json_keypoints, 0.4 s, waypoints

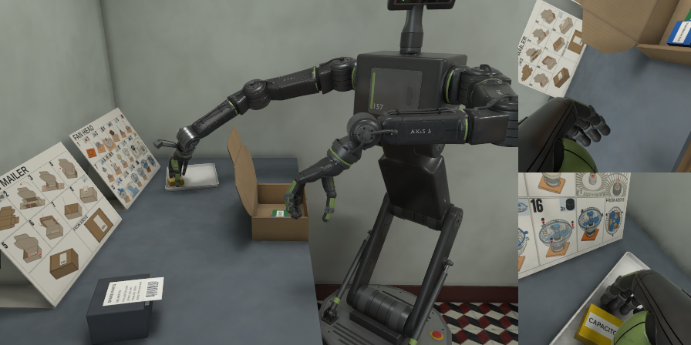R 474 -675 20, 13 -5 -99, -36 -93 0, 63, tips 15 8 125, 21 85 125, 4 86 125, -13 86 122, -28 88 110. L 592 81 183, 25 14 -96, -34 94 5, 50, tips 15 -14 124, 21 -79 125, 4 -79 125, -12 -80 121, -27 -82 109. Base. Camera 1247 587 605, -65 -67 -36, -71 70 -2
{"right": {"points": [458.6, -669.4, 138.7, 489.2, -636.9, 19.9, 459.3, -713.9, 19.9], "thumb": [15.2, 7.9, 124.6], "index": [21.1, 85.4, 125.2], "middle": [4.3, 85.6, 124.7], "ring": [-12.7, 86.1, 121.6], "little": [-27.8, 87.9, 109.6]}, "left": {"points": [562.5, 64.5, 297.8, 580.2, 114.5, 184.6, 603.8, 48.3, 180.9], "thumb": [15.3, -13.8, 124.3], "index": [20.9, -79.1, 125.4], "middle": [3.5, -79.1, 125.5], "ring": [-12.3, -79.6, 121.4], "little": [-27.4, -82.1, 108.9]}, "base": [0.0, 0.0, 0.000]}

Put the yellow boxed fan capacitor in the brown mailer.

{"right": {"points": [458.5, -669.4, 138.4, 487.1, -642.0, 19.6, 461.3, -708.3, 19.4], "thumb": [15.2, 14.1, 124.6], "index": [21.0, 77.6, 125.2], "middle": [4.3, 79.6, 125.5], "ring": [-12.6, 78.7, 121.6], "little": [-27.8, 85.9, 109.6]}, "left": {"points": [562.8, 64.3, 297.8, 580.5, 114.0, 184.5, 603.9, 48.4, 180.9], "thumb": [15.4, -13.5, 124.4], "index": [20.9, -78.8, 125.6], "middle": [3.6, -79.2, 125.4]}, "base": [0.1, -0.2, 0.000]}
